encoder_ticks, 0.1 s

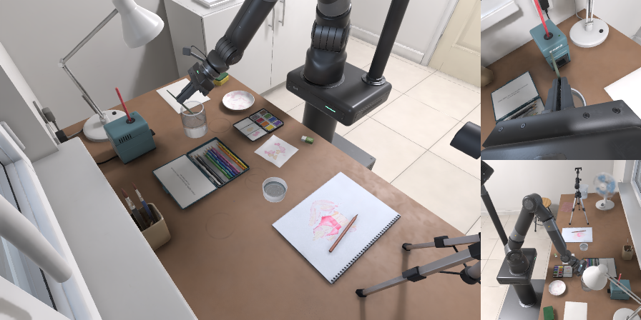R joints -28 28 -44 132 -14 -26 32, 614 -137 154, 75 -27 -61, -34 -94 0, 4. Camera 962 636 754, -40 -53 -74, -78 63 -3
1733,2362,1548,3550,1894,1756,2407,4

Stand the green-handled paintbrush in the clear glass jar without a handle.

1732,2392,1549,3561,1899,1723,2419,0
